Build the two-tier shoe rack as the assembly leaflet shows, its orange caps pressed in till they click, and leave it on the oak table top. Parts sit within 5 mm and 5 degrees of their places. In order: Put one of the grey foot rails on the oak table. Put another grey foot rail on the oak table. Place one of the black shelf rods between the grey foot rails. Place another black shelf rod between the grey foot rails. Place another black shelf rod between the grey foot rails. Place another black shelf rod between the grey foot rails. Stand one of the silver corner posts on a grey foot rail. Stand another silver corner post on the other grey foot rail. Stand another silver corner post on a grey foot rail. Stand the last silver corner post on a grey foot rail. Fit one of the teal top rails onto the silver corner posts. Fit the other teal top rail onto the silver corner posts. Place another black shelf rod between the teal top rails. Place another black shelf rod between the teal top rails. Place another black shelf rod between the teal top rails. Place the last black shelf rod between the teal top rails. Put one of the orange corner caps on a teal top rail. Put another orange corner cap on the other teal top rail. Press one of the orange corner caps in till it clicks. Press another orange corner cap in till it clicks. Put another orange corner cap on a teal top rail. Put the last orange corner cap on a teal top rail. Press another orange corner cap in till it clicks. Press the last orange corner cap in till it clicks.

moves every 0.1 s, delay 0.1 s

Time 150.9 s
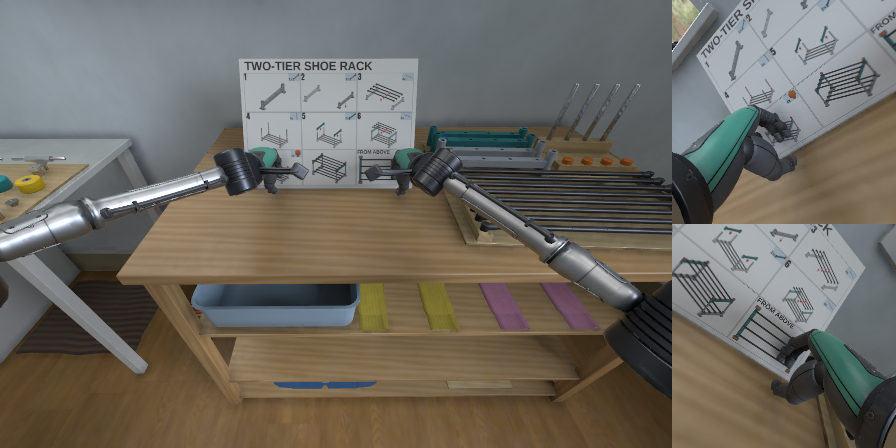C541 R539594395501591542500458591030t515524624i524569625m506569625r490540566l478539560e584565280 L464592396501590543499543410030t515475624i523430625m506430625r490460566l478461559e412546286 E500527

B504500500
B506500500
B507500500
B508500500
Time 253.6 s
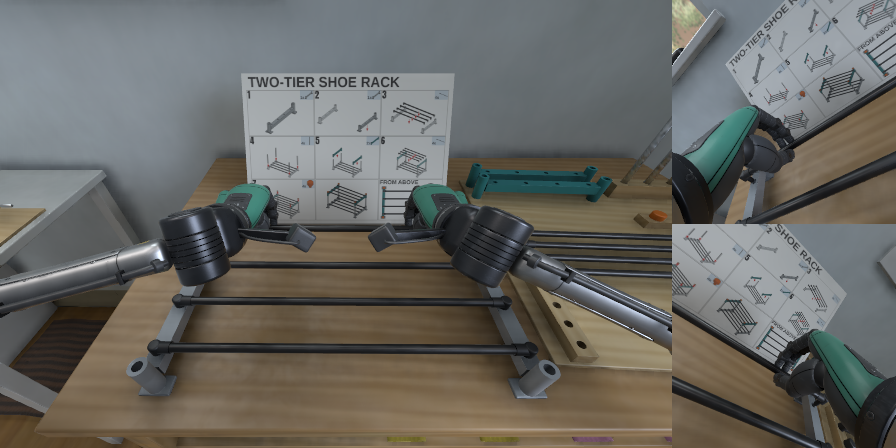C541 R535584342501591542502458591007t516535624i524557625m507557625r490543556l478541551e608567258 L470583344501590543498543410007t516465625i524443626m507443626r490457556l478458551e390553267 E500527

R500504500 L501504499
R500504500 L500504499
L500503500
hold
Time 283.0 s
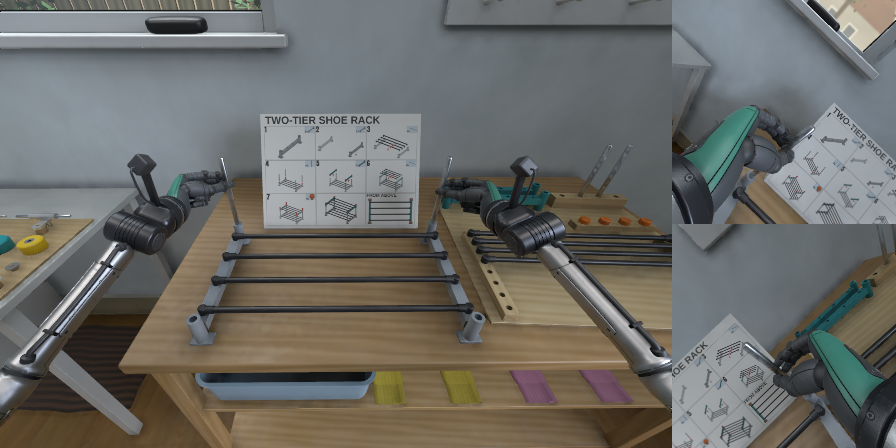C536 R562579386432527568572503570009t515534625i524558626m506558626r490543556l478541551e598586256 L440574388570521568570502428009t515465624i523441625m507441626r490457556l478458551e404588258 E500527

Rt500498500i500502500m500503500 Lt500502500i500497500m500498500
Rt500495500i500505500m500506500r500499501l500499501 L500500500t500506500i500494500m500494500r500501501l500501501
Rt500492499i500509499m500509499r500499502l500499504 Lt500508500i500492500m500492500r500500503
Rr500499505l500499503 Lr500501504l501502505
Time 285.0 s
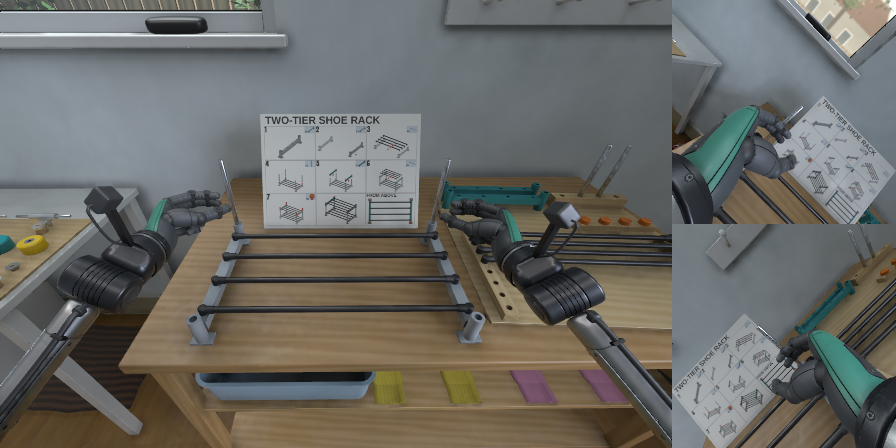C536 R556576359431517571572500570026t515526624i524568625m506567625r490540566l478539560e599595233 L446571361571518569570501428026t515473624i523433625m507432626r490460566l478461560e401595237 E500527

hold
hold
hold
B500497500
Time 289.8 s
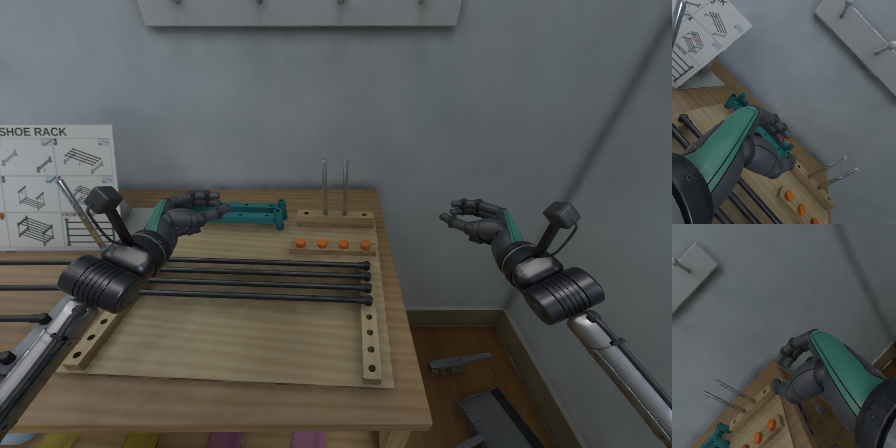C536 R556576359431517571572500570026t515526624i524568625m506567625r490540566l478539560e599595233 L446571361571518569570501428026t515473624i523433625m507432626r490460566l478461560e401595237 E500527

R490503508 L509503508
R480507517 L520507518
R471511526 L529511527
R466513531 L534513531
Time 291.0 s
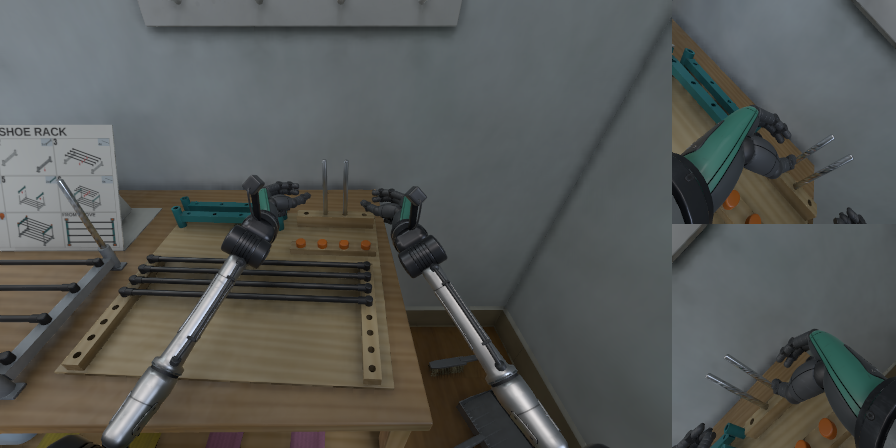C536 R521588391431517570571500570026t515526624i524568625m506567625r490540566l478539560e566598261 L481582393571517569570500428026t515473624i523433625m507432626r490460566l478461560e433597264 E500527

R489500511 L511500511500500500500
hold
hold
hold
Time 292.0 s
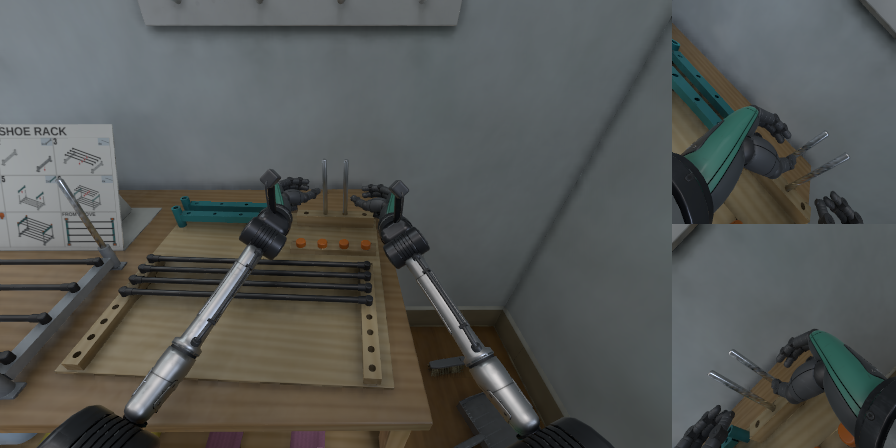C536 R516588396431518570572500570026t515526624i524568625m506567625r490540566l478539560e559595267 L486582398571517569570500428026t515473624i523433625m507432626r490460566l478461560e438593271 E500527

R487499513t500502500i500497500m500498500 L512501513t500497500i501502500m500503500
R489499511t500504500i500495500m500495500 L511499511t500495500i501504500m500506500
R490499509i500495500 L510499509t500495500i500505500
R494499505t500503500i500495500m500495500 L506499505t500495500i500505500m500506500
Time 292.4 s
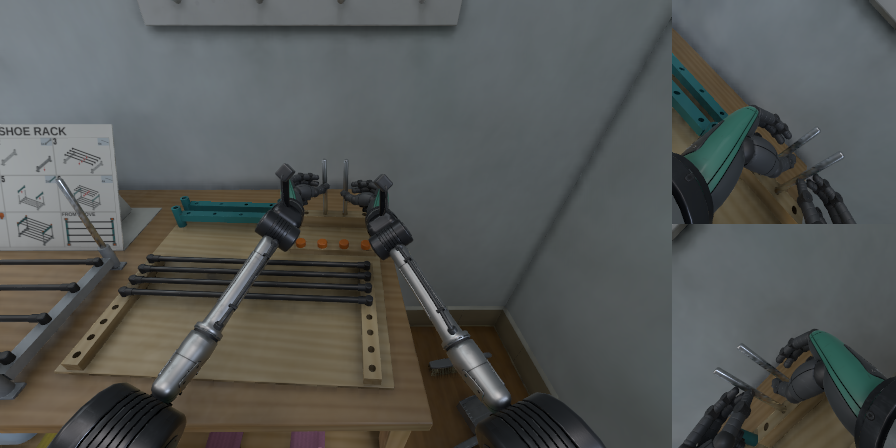C536 R510588402431518570571500570022t515528624i524565625m506565625r490540566l478539560e552591272 L492583403571517569570500428021t515471624i524435625m507435626r490460566l478461560e444590275 E500527

Rt500503500i500495500m500495500 Lt500496500i500505500m500506500
Ri500495500m500495500 L500499500t500496500i500505500m500506500
Rt500503500i500494500m500495500 Lt500495500i500505500m500506500
Rt500503500i500494500m500495500 Lt500500499i500505500m500501499
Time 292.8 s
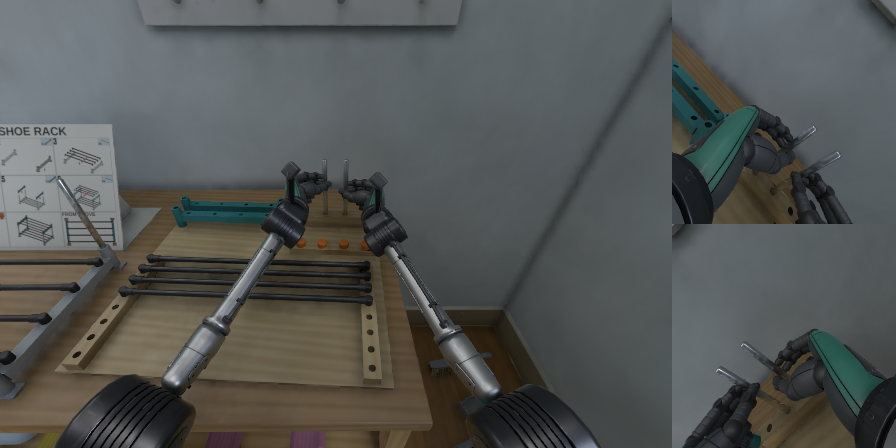C536 R509588403431518570572500570012t515532624i524559626m506559625r490540566l478539560e550590273 L493582404571517569570500428010t515466625i524441625m507442626r490460566l478461560e446589276 E500527

Rt500499501i499494500m500495500 Lt500497499i500501499m500503498
Rt500503499i499498499m500499499 Lt501490497i499503498m499506497r500500499l501500499
Rt501512497i498496498m500497498r500500498l501500498 Lt502483495i498505498m499508497r500500497l501500497
R500498500t502519494i498494497m500495497r500500497 L500498500t502480493i498508497m499510496
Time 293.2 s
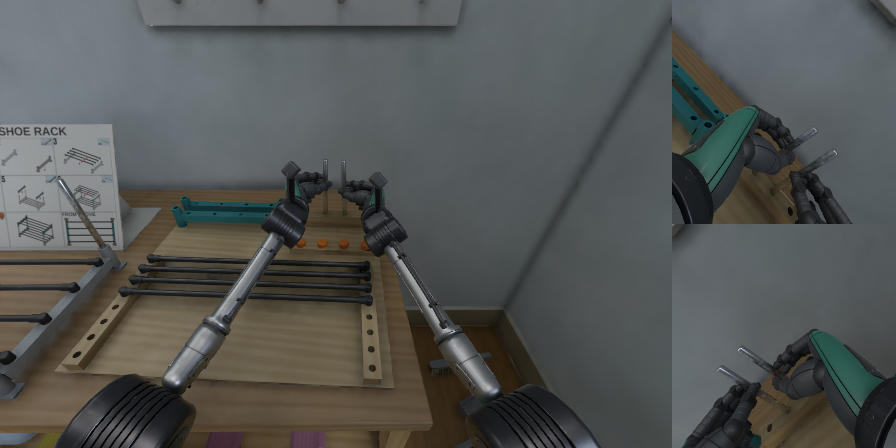C536 R509588403431518570572500570009t515530625i524554626m506555626r490540566l478539560e550590273 L493582404571517569570500428008t515467625i524443625m507443626r490460566l479461559e446589276 E500527

R500489500i498492497m499494497r500500497l501500497 L500489499r500500497l500500497
R500478500t501518494i498490496m499492496r500500497 L500478499t502482494r500500497
R500472499r500500497l501500497 L500472499r500500497l500500498
R501471499r500500497e509493507 L500471499m499510495r500500497l501499498e492491507
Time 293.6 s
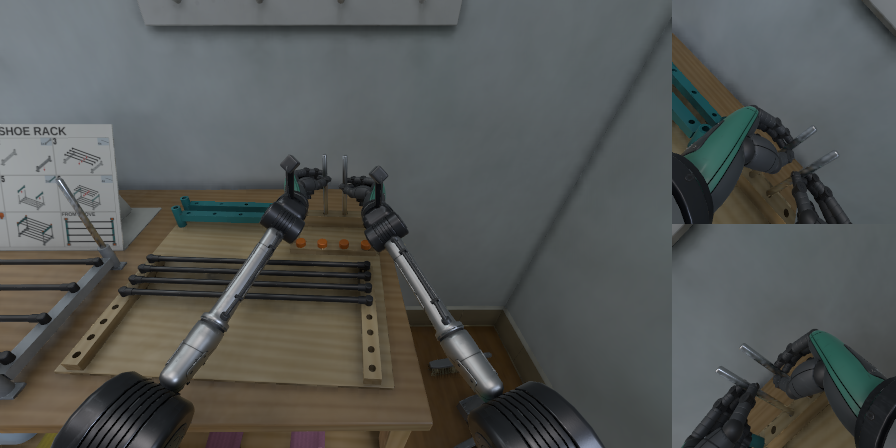C536 R509582403431518570572500570007t515533624i523555626m506555625r490540562l479539557e552589274 L493576404571517569570500428007t515465624i524443625m506444626r491460561l479461555e445587277 E500527

R501471498r500500497l500500498e513492508 L498471498e487491508
R501473496r500500497l500500498e516492507 L493473495r500499497l500499498e485493505
R502481487e520499501 L482481487e478503496
R503487479r499501498l500501498e524504495 L470488478e469510487
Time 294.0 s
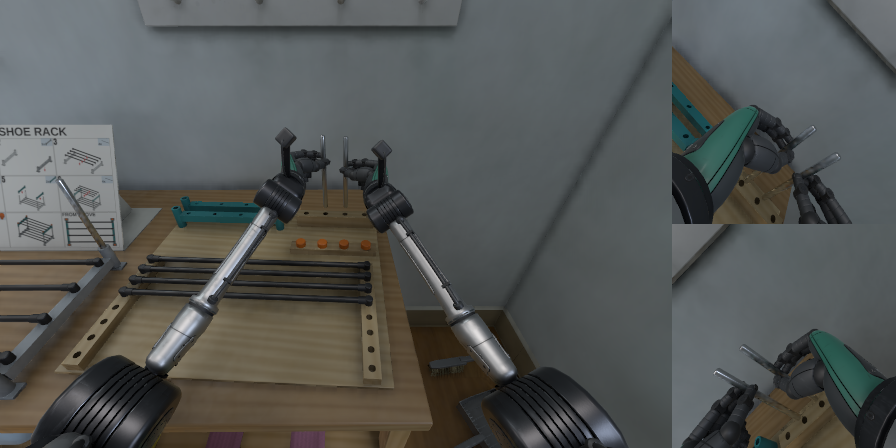C536 R509573403431518570572500570007t515533624i523555626m506555625r491540559l479539554e556587276 L492567403571517569570500428006t515465624i524443625m506444626r491460559l479460553e441585279 E500527

R503495471e526509489 L460495471r499499499l500499498e461514479
R503496468e522511485 L456496468e457512474
R504499467t502518494r500501499l500501499e517514482 L454498467e455509471
R504498468500500501500e514514481 L454498467r500499499e456506469
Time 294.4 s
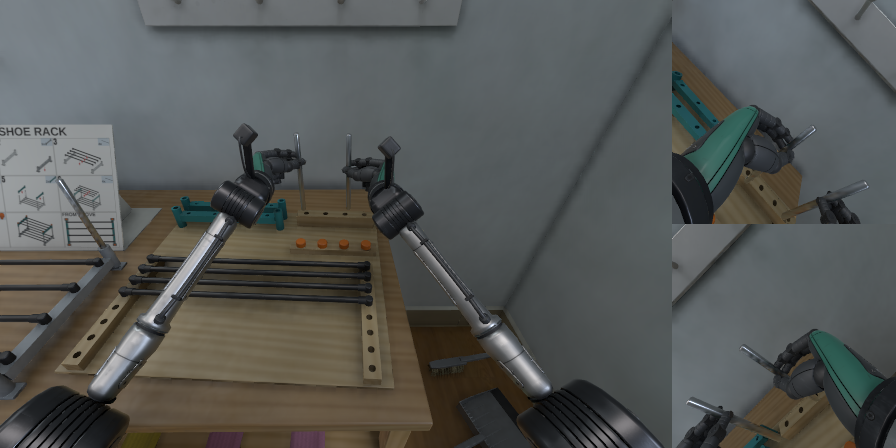C536 R510569390432518571572500570007t515533624i523555626m506555625r490540557l479540552e567591270 L475563391570517569570500428006t515465624i524443625m506444626r490459557l478458551e422590269 E500527

R505498468e514513480 L453499467e456502466
R505498468r500502499l500501499 L453498467e456498464
R505499467 L454498466e457494462
R505499469 L456498468501500501500e460490462
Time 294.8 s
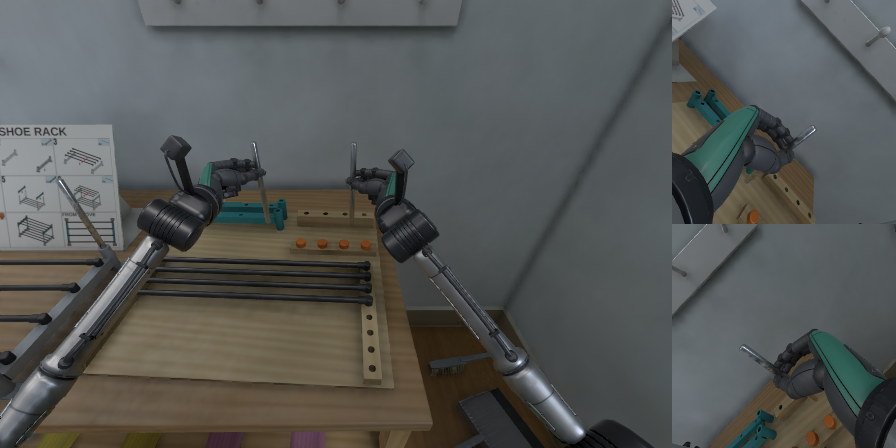C536 R512568376431518571572500570006t515533624i523555626m506555625r490542556l478542551e573596262 L455563377571517569570500428006t515465624i524443625m506444626r490458556l478458551e404590254 E500527

R504499474 L463498473
R503499481 L472499480
R502500490 L485500489
R501500497 L494500497
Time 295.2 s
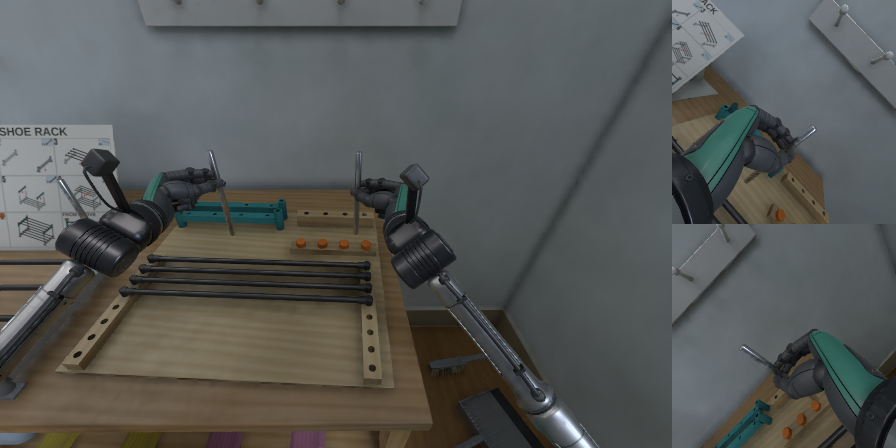C536 R513568367431518571572500570006t515533624i523555626m506555625r490543556l478542551e576599256 L441562367570517569570501429006t515465624i524443625m506444626r490458556l478458551e393586244 E500527

hold
hold
hold
hold
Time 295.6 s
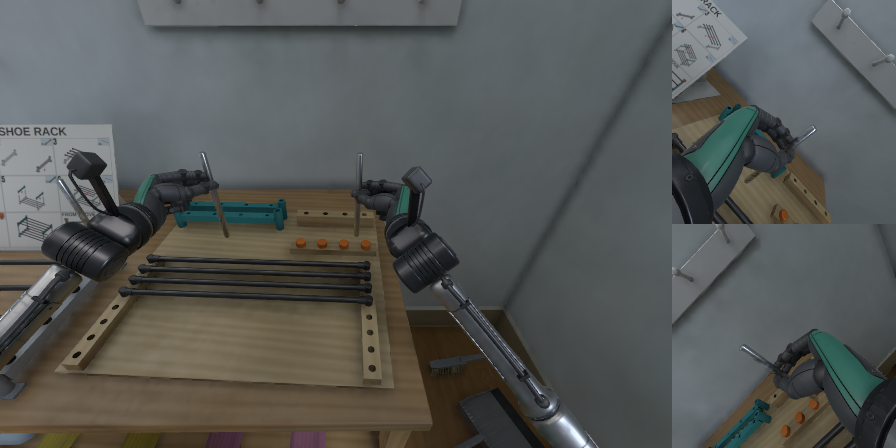C536 R513568366431518571572500570006t515533624i523555626m506555625r490543556l478542551e575599256 L441562367570517569570501428006t515465624i524443625m506444626r490458556l478458551e393586243 E500527

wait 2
B499502500
B498505500
B497508500
B496512500
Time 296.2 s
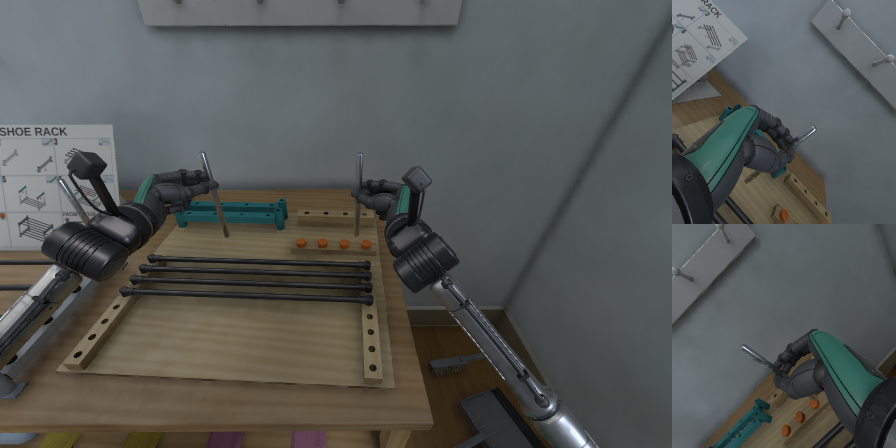C536 R513568366431518571572500570006t515533624i523555626m506555625r490543556l478542551e575599256 L441562367570517569570501428006t515465624i524443625m506444626r490458556l478458551e393586243 E500527

B494515500
Ri499491497m500492497 B493519500
B492522500
B491525500
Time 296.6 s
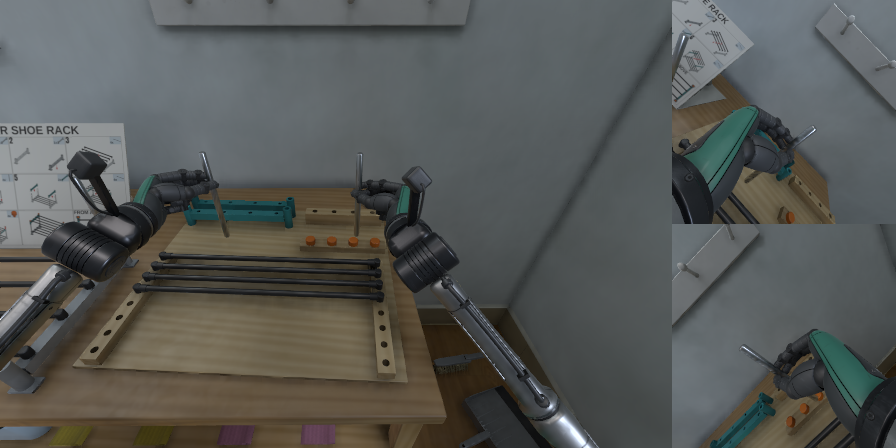C536 R513568366431518571572500570006t515533624i524555626m506555625r490543556l478542551e575599256 L441562367570517569570501428006t515465624i524443625m506444626r490458556l478458551e393586243 E500527

B490528500
B488531500
B487534500
B486537500
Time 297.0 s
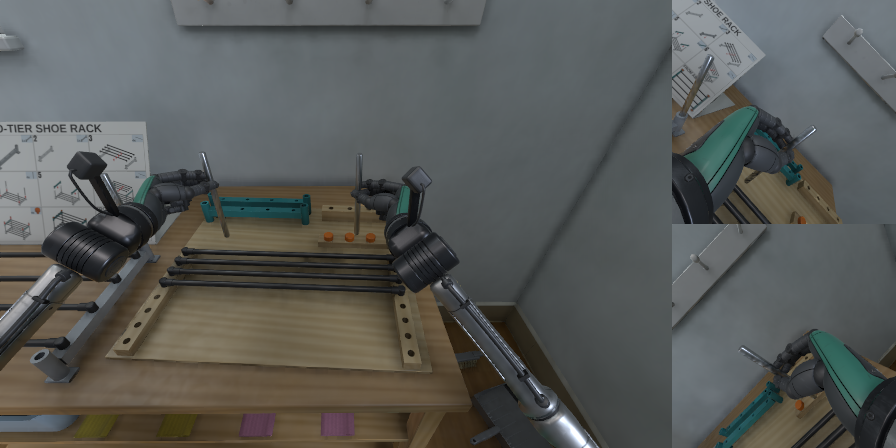C536 R513568366431518571572500570006t515533624i525554626m507555626r490543556l478542551e575599256 L441562367570517569570501428006t515465624i524443625m506444626r490458556l478458551e393586243 E500527

B486540500
B485542500
B484544500
B482546500
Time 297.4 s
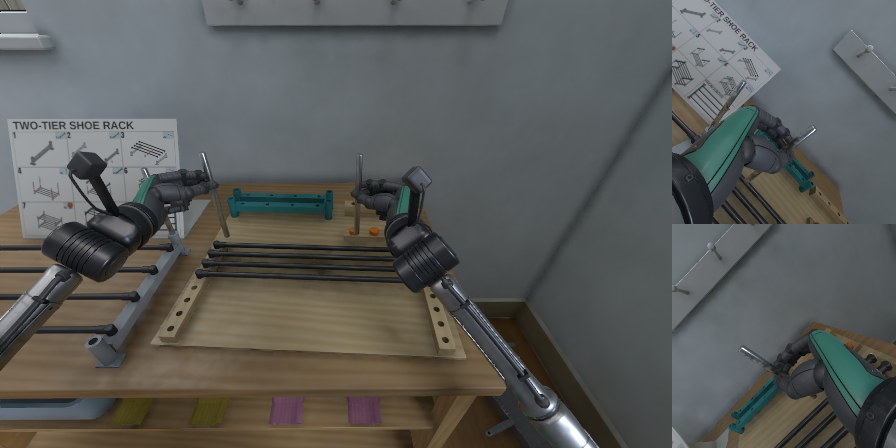C536 R513568366431518571572500570006t515533624i525554626m507555626r490543556l478542551e575599256 L441562367570517569570501428006t515465624i524443625m506444626r490458556l478458551e393586243 E500527

B482548500
Rt503518494i498492497 B481550500
B481552500
Lt501482494r500499500 B480553500
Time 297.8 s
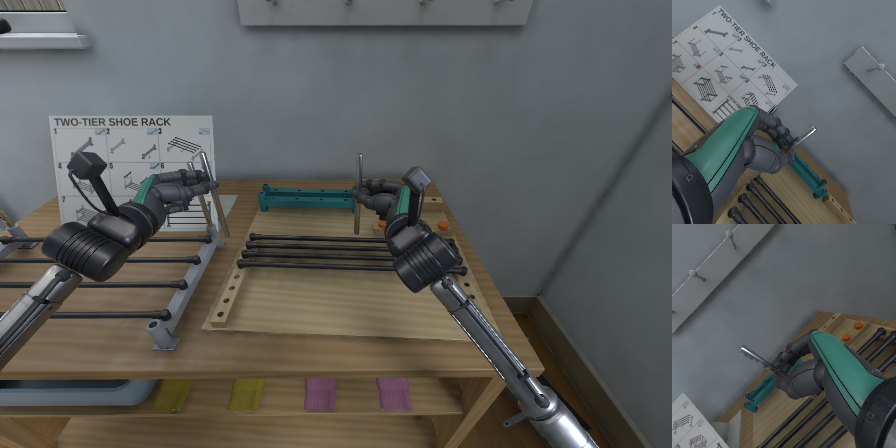C536 R513568366431517571572500570006t515533624i525554626m507555626r490543556l478542551e575599256 L441562367570517569570502428006t515465624i524443625m506444626r490458556l478458551e393586244 E500527

B480554500
R500499499 B480555500
B480556500
B480556500
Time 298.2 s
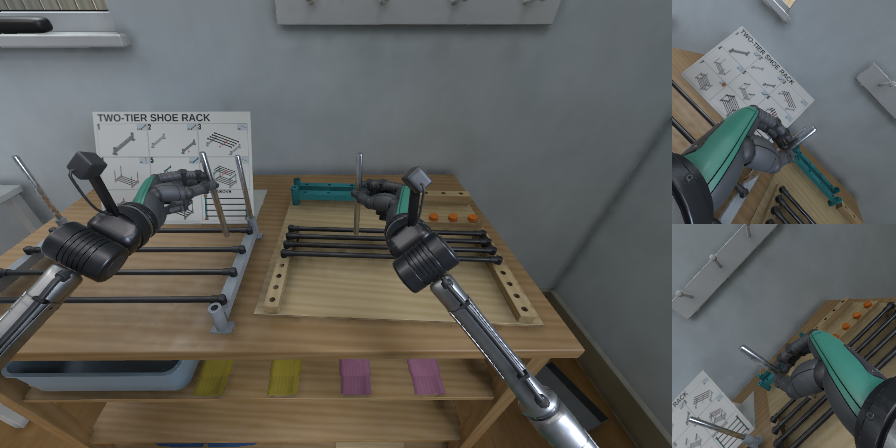C536 R513568366431517571572500570006t515533624i525554626m507555626r490543556l478542551e572599255 L441562367570517569570501428006t514465624i524443625m506444626r490457556l478458551e390586242 E500527

B479556500
B479556500
B479556500
B480555500
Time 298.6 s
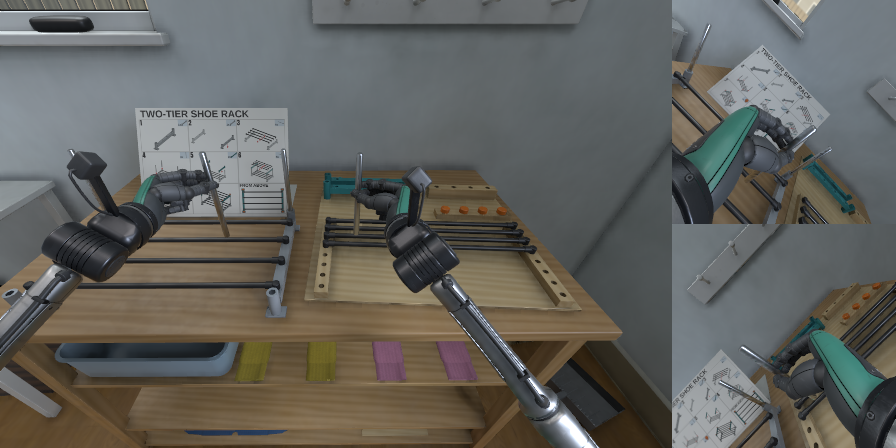C536 R513568366431518571572500570006t515533624i525554626m507555626r490543556l478542551e576599256 L441562367570517569570501428006t514465624i524443625m506444626r490457556l478458551e393586243 E500527

B480555500
B480554500
Rt504519494m499492496 B480553499
B481551500
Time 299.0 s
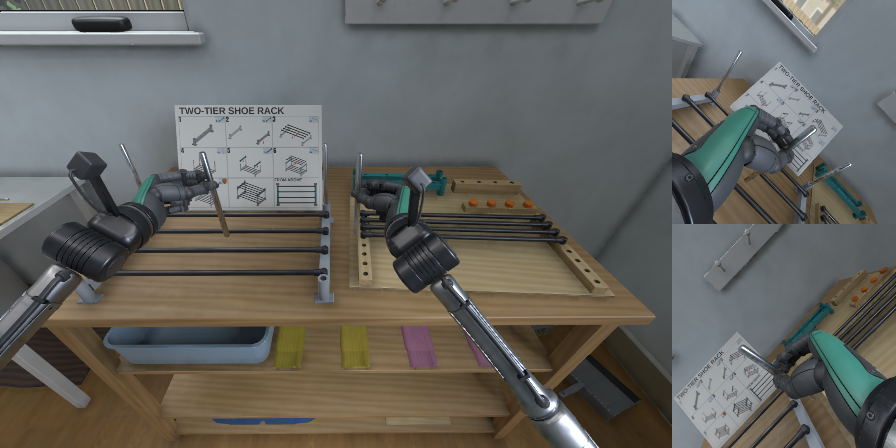C536 R514568366431518571572500570006t515533624i525554626m507555626r490543556l478542551e573599255 L441562367570517569570501428006t514465624i524443625m506444626r490457556l478458551e391586242 E500527

B482550500
B482548500
B483546500
B483544500
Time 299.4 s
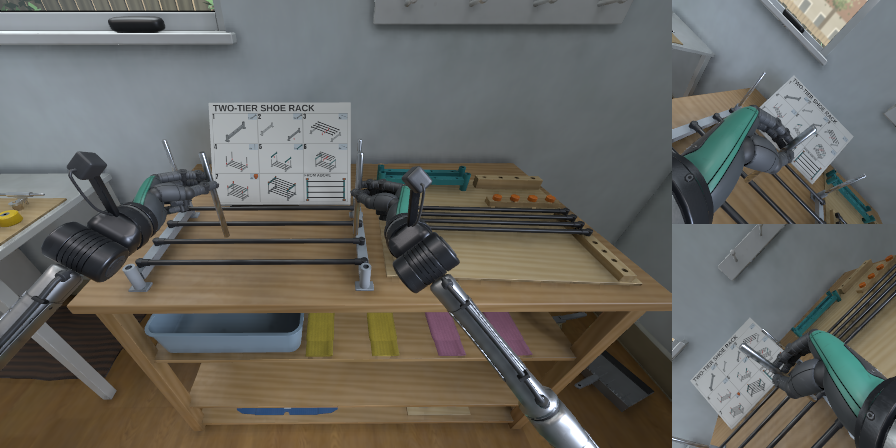C536 R514568366431518571572500570006t516534624i525555626m507555626r490543556l478542551e573599255 L441562367570517569570501428006t514465624i524443625m506444626r490457556l478458551e391586242 E500527

B484542500
B485540500
B487537500
B488534500
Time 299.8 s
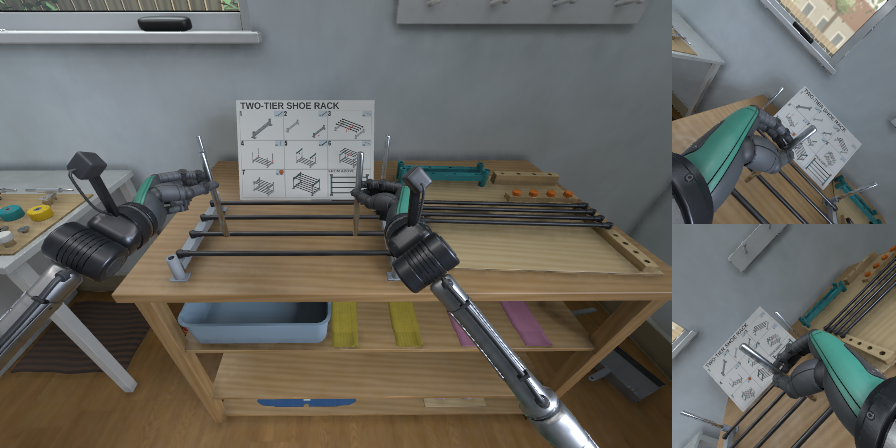C536 R514568366431518571572500570006t516534624i525555626m507555626r490543556l478542551e576599256 L441562367570517569570501428006t514465624i524443625m506444626r490457556l478458551e393586244 E500527

B489531500
B489528500
B490525500
B492522500
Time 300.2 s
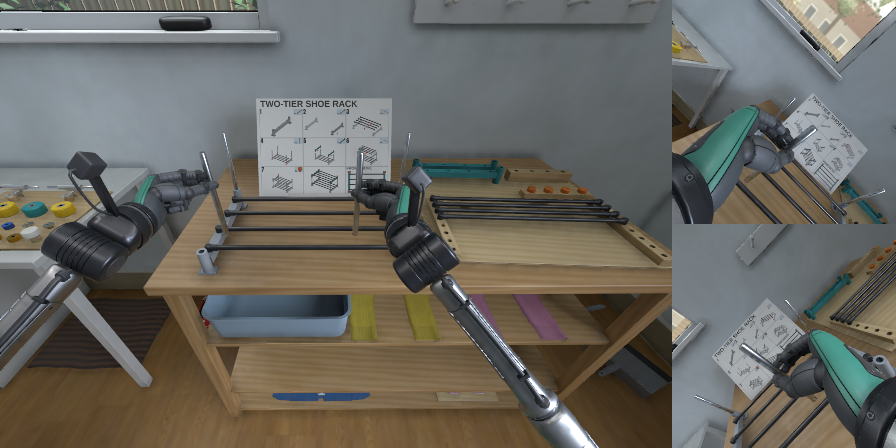C536 R514568366431518571572500570006t516534624i525555626m507555626r490543556l478542551e574599256 L441562367570517569570501428006t514465624i524443625m506444626r490457556l478458551e392586243 E500527

B493519500
B494515500
B496512500
B497508500
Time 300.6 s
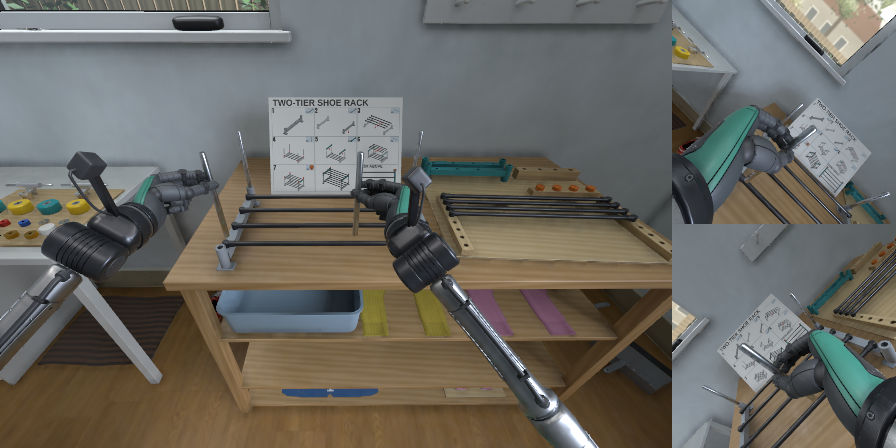C536 R514568366431518571572500570006t516534624i525555626m507555626r490543556l478542551e576599256 L441562367570517569570501428006t514465624i524443625m506444626r490457556l478458551e394586243 E500527

B498505500
hold
Rt502518493
hold
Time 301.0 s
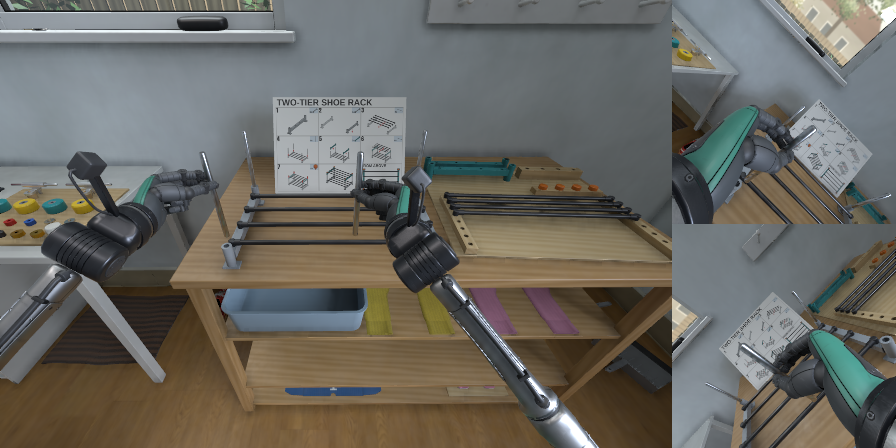C536 R514568366431518571572500570006t516534624i525555626m507555626r490543556l478542551e576599256 L441562367570517569570501428006t514465624i524443625m506444626r490457556l478458551e393586243 E500527

hold
hold
R512500499 L497505498
R526501500 L494511497
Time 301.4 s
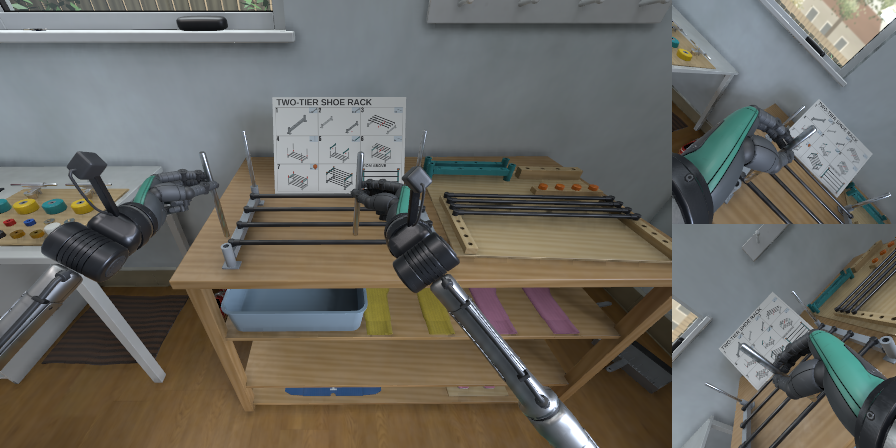C536 R514568366431518570572500570006t516534624i525555626m507555626r490543556l478542551e577599255 L441562367570517569570501428006t514465624i524443625m506444626r490457556l478458551e393586243 E500527

R539502500499500500500 L495513498
R545503500e535490487 L498511499
R549503499e539487485
R549503499499500500500e537485483
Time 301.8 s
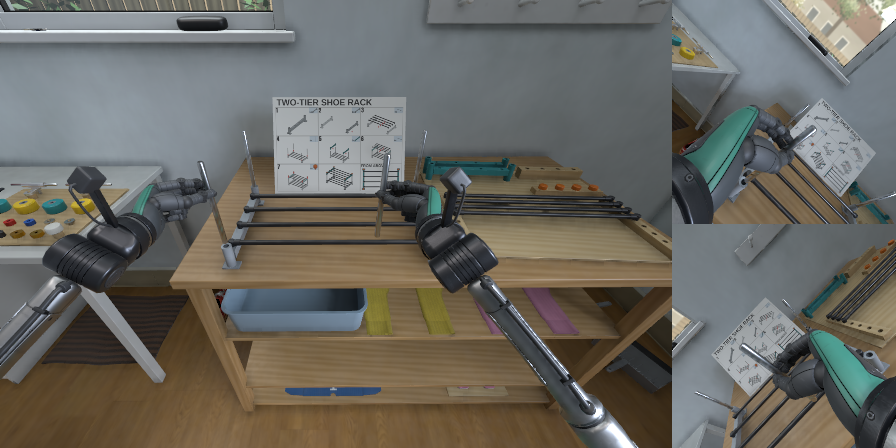C536 R530569366431518570572501570006t516534624i525555626m507555626r490543556l478542551e590595250 L439567366570517569570502428006t514465624i524443625m506444626r490457556l478458551e393587240 E500527

R549503500e534483483 L500500500
R548503500e533481483
R547503500499500499500e530481483
R542503500e526481485
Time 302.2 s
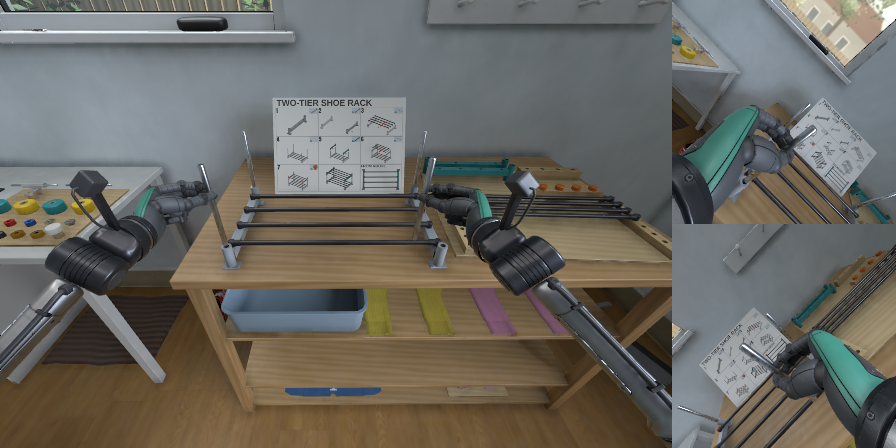C536 R548571366431519570572501570006t516534624i525555626m507555626r490543556l478542551e601590244 L439568367570517569570501428006t514465624i524443625m506444626r490457556l478458551e393587240 E500527

R530505500
R518508500
R508505500
hold
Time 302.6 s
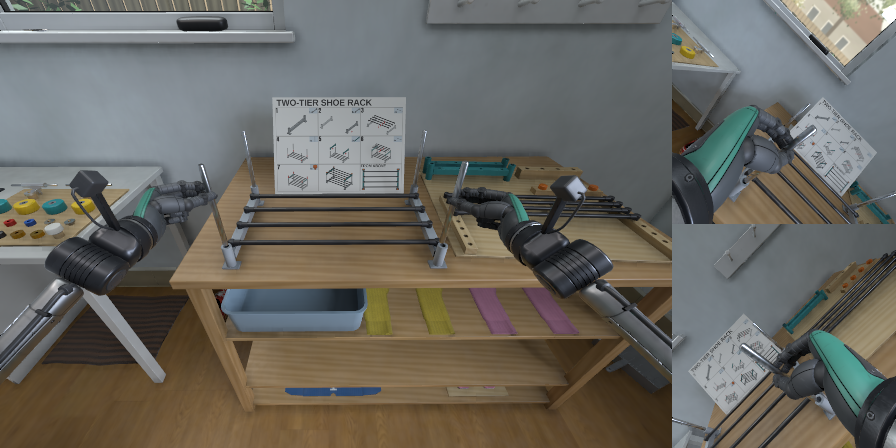C536 R562573366431520570572501570006t516534624i525555626m507555626r490543556l478542551e609584239 L439568367570517569570501428006t514465624i524443625m506444626r490457556l478458551e393587240 E500527

hold
L500499499
hold
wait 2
R500502500499500500500 L500502500
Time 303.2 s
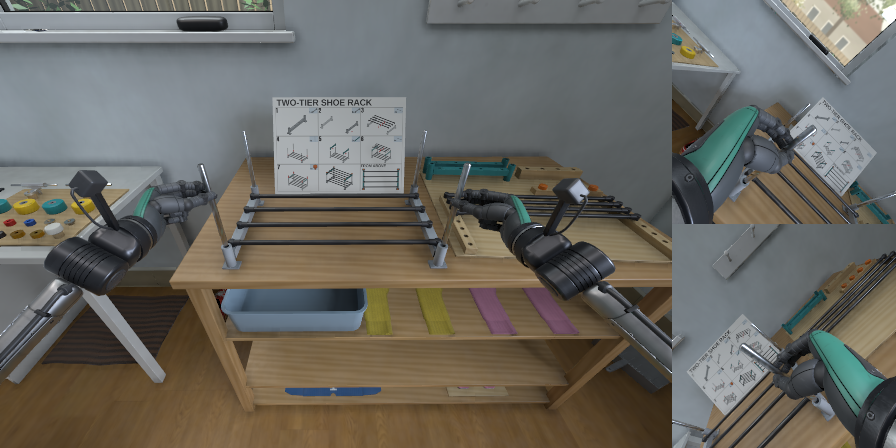C536 R562573366432520570572501570006t516534624i525555626m507555626r490543556l478542551e609584239 L439568366570517569570501428006t514465624i524443625m506444626r490457556l478458551e393587240 E500527

R500503500498500500500 L500505500499500500500
R500504500 L500506499
R500504500 L500505499
R500505500 L500504500
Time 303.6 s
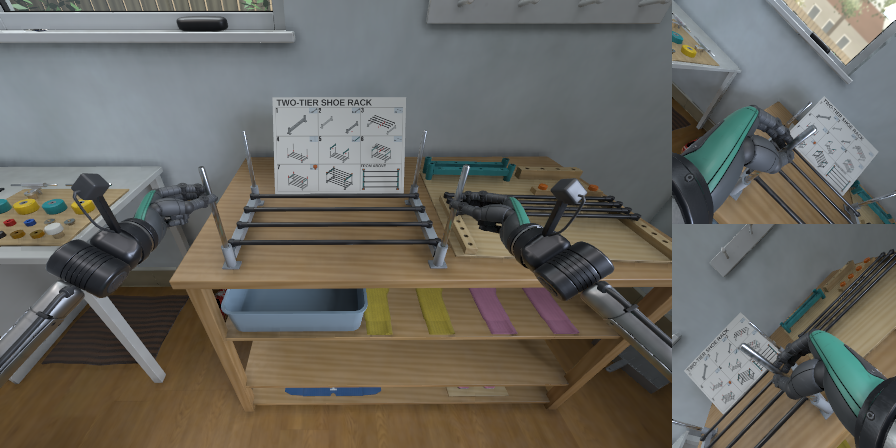C536 R562575366432521570572503570006t516534624i525555626m507555626r490543556l478542551e608584239 L439569366570517569570501428006t515465624i524443625m506444626r490457556l478458551e394588240 E500527

R500504500
hold
Lt500481493m500509496
hold
hold
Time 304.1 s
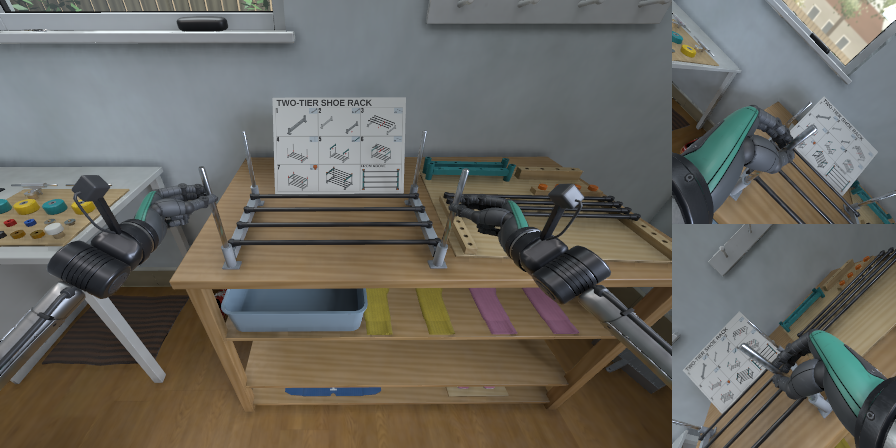C536 R562576366432521570572503570006t516534624i525555626m507555626r490543556l478542551e608585239 L439569366570517569570501428006t515465624i524443625m507444626r490457556l478458551e394588240 E500527

hold
R500504501 L500501499501500500500
R499507501499500500500 L500499498501500501500
R499506501 L501496498501500501500
L500494499
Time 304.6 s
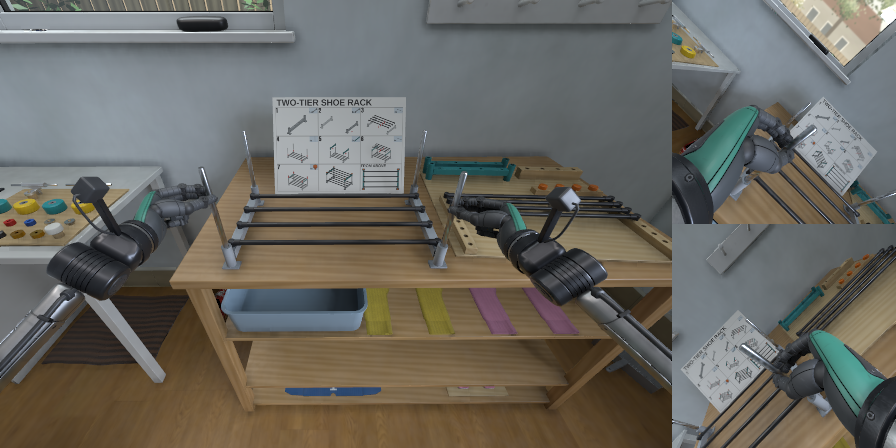C536 R562578366432522570572503570006t516534624i525555626m507555626r490543556l478542551e608585238 L439569366570517569570502428006t515465624i524443625m507443626r490457556l478458551e394588239 E500527

L500495499501500500500
hold
hold
L500499500
hold
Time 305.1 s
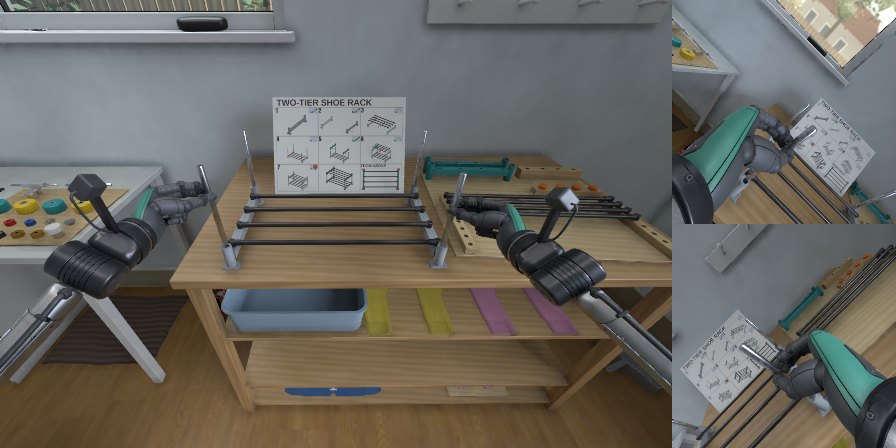C536 R562578366432522570572503570006t516534624i525555626m507555626r490543556l478542551e608585238 L439567366570517569570503429006t514465624i524443625m507443626r490457556l478458551e394588239 E500527

hold
hold
L500500501497500499500
L499501502495500499500
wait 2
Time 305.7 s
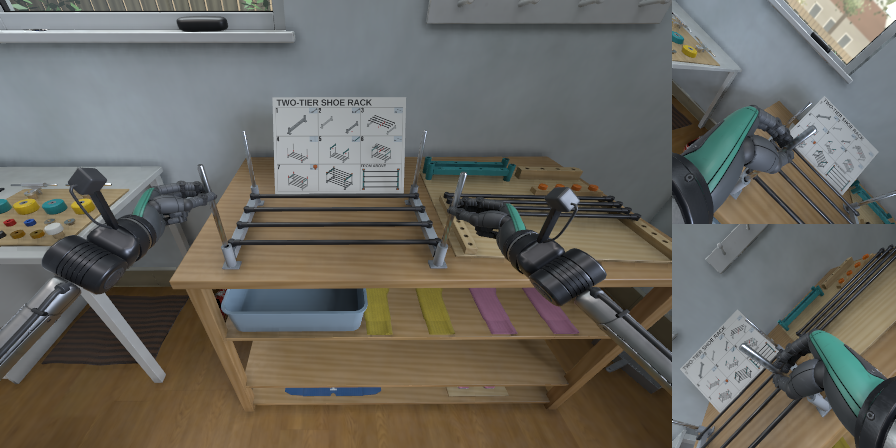C536 R562578366432522570572503570006t516534624i525555626m507555626r490543556l478542551e608585238 L439568366570519569570499428006t514465624i524443625m507443626r490457556l478458551e393587240 E500527

hold
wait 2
L501502501
L501505501499500500500t502482494i499507498m498510495
L500506500
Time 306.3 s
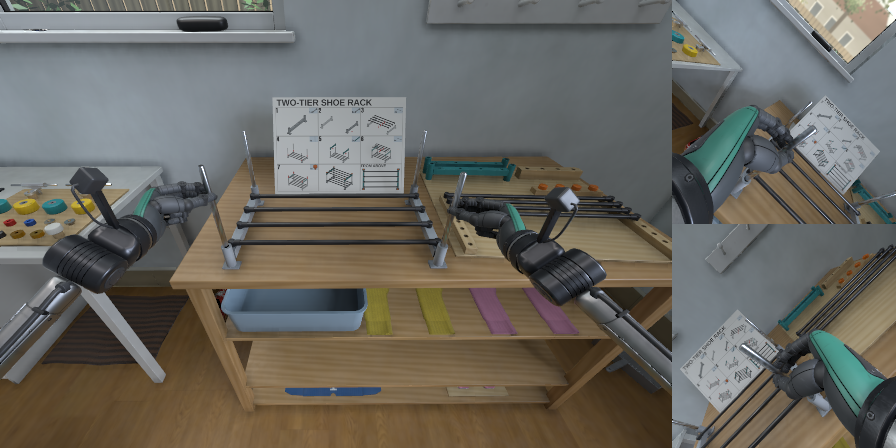C536 R562578366432522570572503570006t516534624i525555626m507555626r490543556l478542551e608585239 L439569366570519568570499428006t514465624i524443625m507443626r490457556l478458551e393587241 E500527

L500505500
L500505500
R500500500
hold
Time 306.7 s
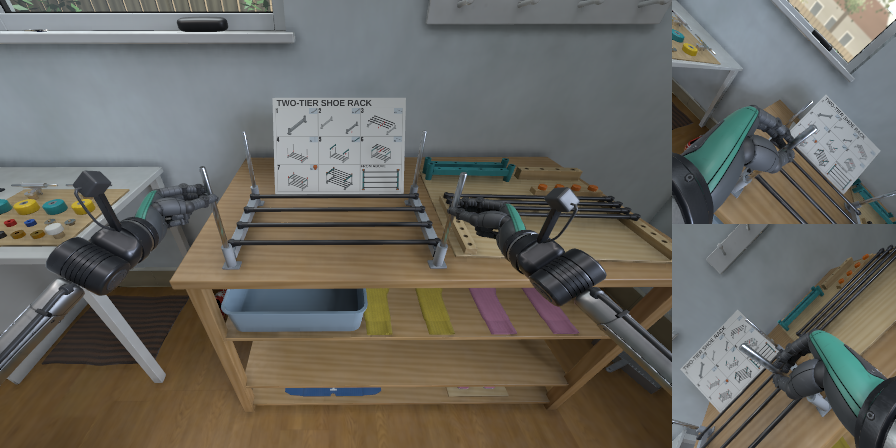C536 R562578366432522570572503570006t516534624i525555626m507555626r490543556l478542551e607585239 L439569367570519568570499428006t516464624i524443626m506443626r490457556l478458551e393587241 E500527

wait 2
L500502500500500500500
L500499499
L500497499
L500495500500500500500
L500495500
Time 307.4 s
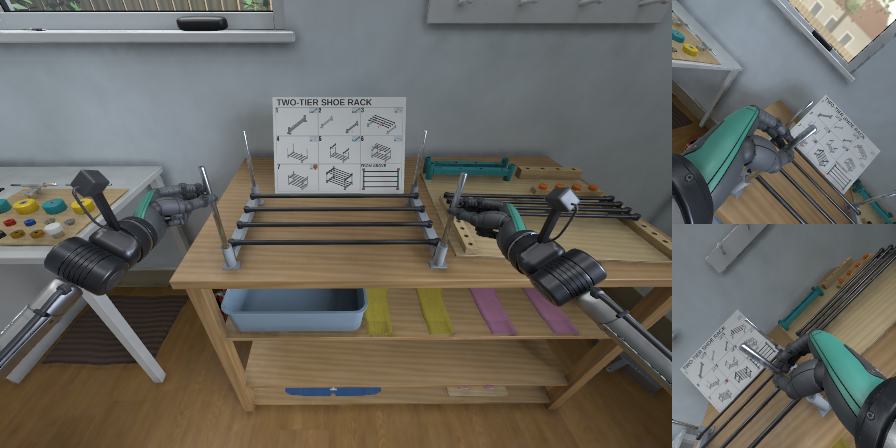C536 R562578366432522570572503570006t516534624i525555626m507555626r490543556l478542551e608585238 L439568366570519568570499428006t515465624i524443626m506443626r490457556l478458551e393587240 E500527

hold
hold
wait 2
L500500499503500500500
L500501499504500500500e503505496
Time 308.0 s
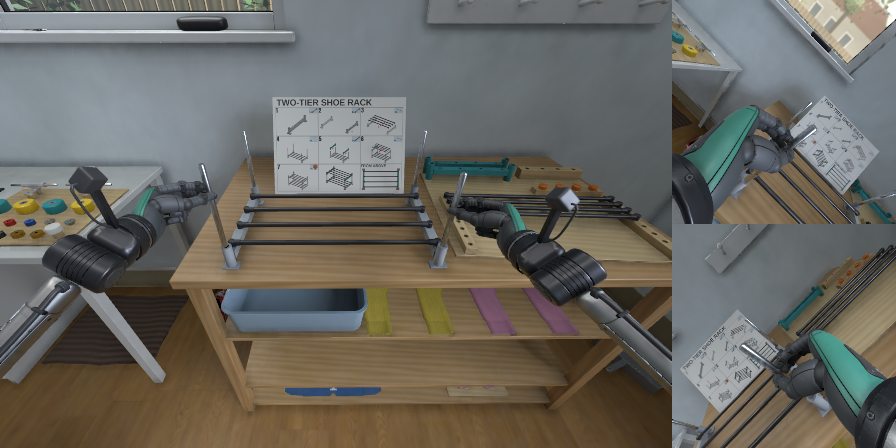C536 R562578366432522570572503570006t516534624i525555626m507555626r490543556l478542551e608585238 L439568366570519568570500428006t515465624i524443626m506443626r490457556l478458551e393587241 E500527

L500501499503500499500t500482494i498508497e502503497
L500500500
hold
hold
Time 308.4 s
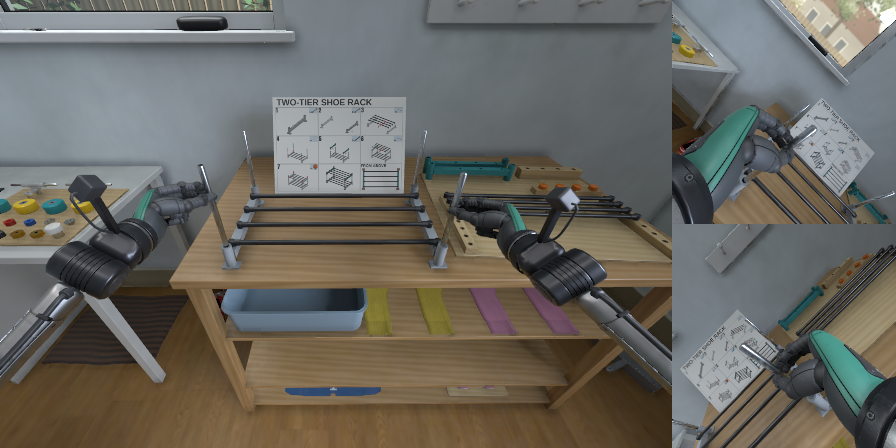C536 R562578366432522570572503570006t516534624i525555626m507555626r490543556l478542551e608585238 L439568366571515569570502428006t514465625i524443625m506443626r490457556l478458551e394588240 E500527

hold
L500502500500500501500
L499504501
L499505501
L500505500
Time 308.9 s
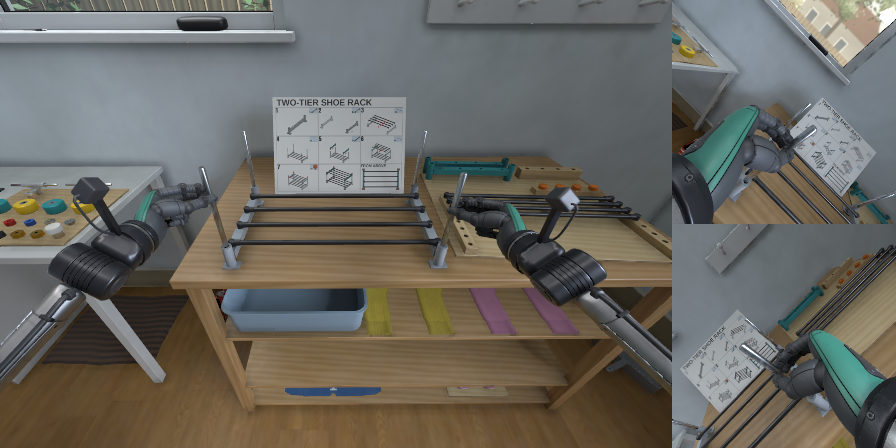C536 R562578366432522570572503570006t516534624i525555626m507555626r490543556l478542551e608585239 L439569366570516569570503428006t515465625i524443625m506443626r490457556l478458551e394589240 E500527

hold
hold
hold
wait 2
L499502501498500500500
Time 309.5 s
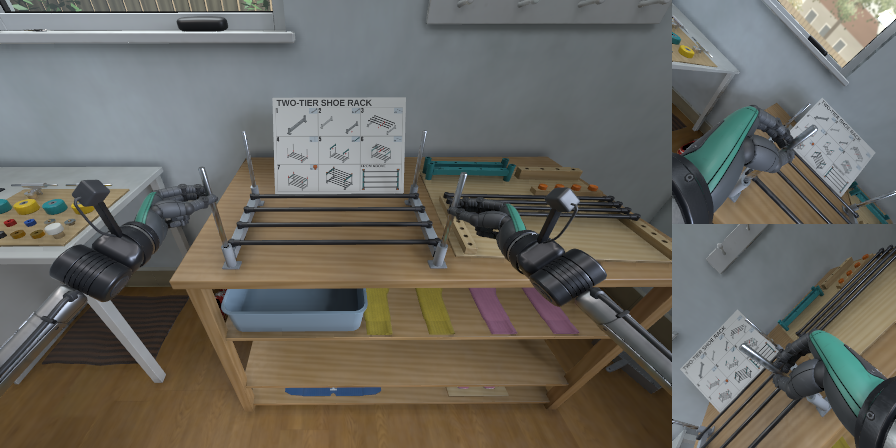C536 R562578366432522570572503570006t516534624i525555626m507555626r490543556l478542551e608585239 L439569366571515569570503428006t515465625i524443625m506443626r490457556l478458551e394589239 E500527

L499499501498500499500
L499497501
L500495500
L500495500
